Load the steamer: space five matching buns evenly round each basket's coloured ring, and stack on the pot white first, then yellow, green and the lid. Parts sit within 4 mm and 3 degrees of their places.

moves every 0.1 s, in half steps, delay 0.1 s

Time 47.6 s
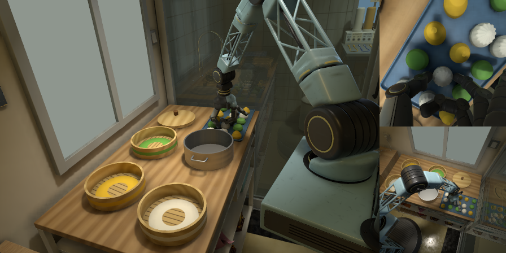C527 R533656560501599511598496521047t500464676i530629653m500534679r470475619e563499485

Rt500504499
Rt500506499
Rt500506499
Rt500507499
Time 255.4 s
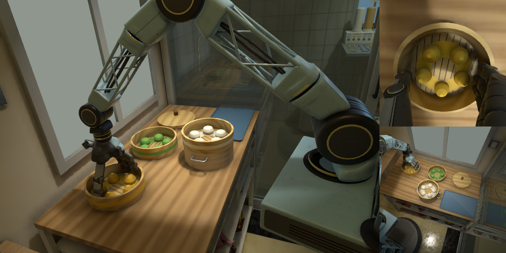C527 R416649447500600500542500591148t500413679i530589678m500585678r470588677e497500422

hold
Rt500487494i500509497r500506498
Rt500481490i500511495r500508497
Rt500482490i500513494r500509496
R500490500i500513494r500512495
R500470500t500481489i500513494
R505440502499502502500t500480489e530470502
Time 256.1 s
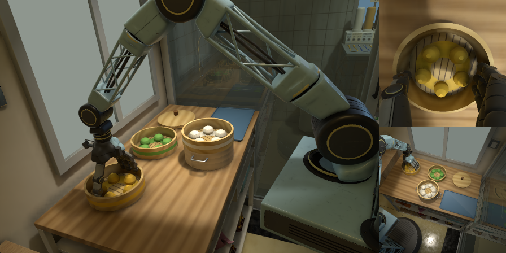C527 R416648447500600500542500591150t500412677i530588678m500585678r470587678e498499422

R512410508500508500500e545454498
R527396514500512500500e556444492
R540398522500512500500
R559408530498514499500
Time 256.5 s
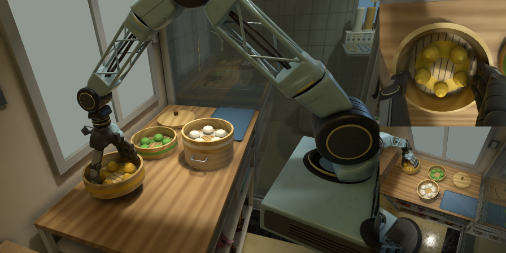C527 R419633449500600500547500589150t500411676i530587678m500585678r470586678e505492421

R572420539498514499500
R581436545500514500500
R588448548500514500500
R594458550499514497500
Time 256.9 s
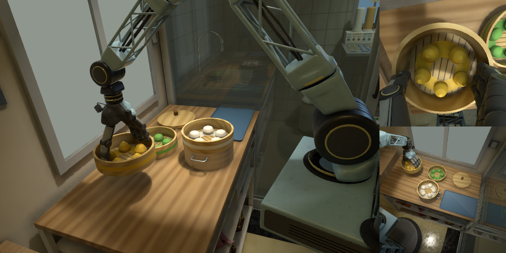C527 R432617456499600500555501584151t500411676i530587678m500585678r470586678e520480420

R596466554499514497500
R597474552501514498500
R599480553501514498500
R601484554501514498500
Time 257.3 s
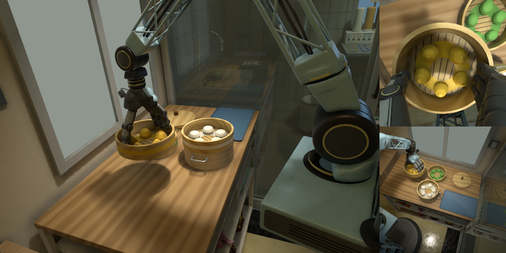C527 R451610466499600500563501578151t500411676i530587678m500585678r470586678e533472420

R598488555500514500500
R599492553500514500500
R601496554499514497500
R601498554499514497500
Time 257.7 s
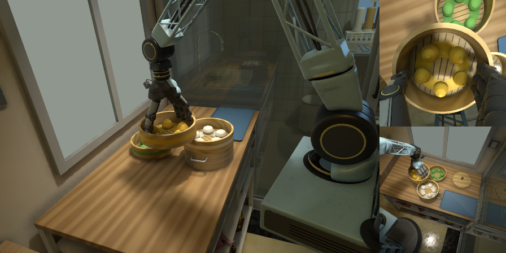C527 R472608477499600500570501571151t500411676i530587678m500585678r470586678e544468421

R599498553501514498500
R601498554501514498500
R601500554501514498500
R590504549500514500500
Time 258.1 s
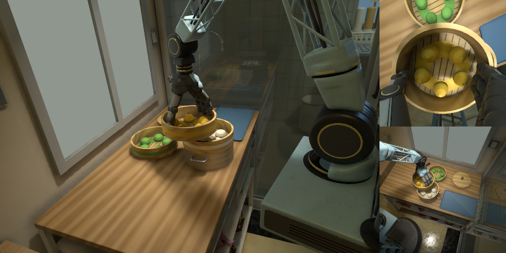C527 R492608488499600500577501564151t500411676i530587678m500585678r470586678e552465422

R569514537500510500500
R544520524501508498500
R519520511
R505512502
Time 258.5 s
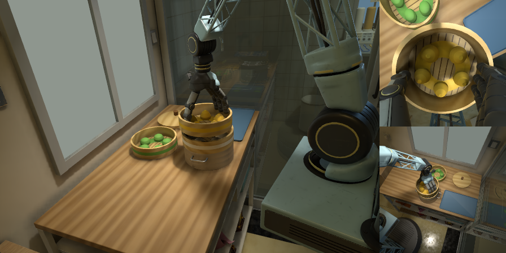C527 R507611496499600499582501558151t500411676i530587678m500585678r470586678e555465424

hold
R498500499
hold
hold
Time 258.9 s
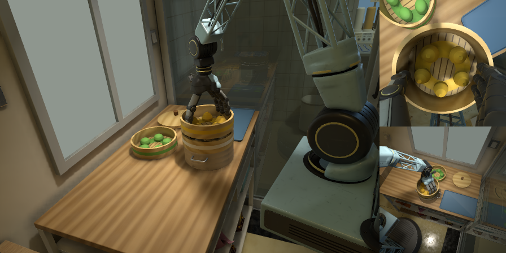C527 R507613496500600500582500557151t500411676i530587678m500585678r470586678e555465425

R502500501
R503504503
R501510503
R500514500
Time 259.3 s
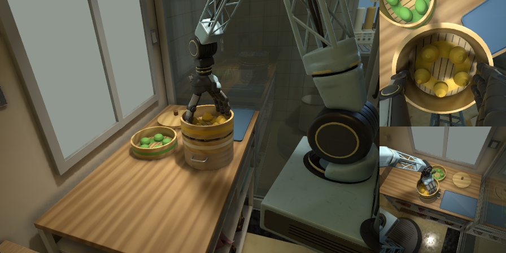C527 R508613496500600500582500557151t500411676i530587678m500585678r470586678e554466426

R501510498
hold
hold
hold
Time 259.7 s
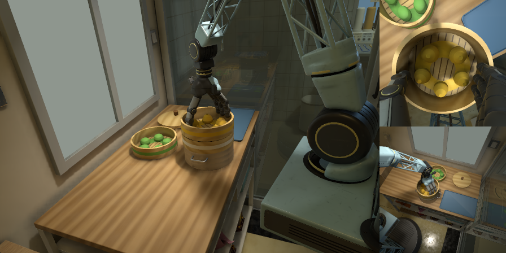C527 R508615496500600500582500557151t500411676i530587678m500585678r470586678e553466427

Rt500502500i500499500m500498500r500498500
Rt500505500i500495500m500497500r500496500
hold
R498502499t500504500i500496500
Rt500507502i500497501m500495501r500496501
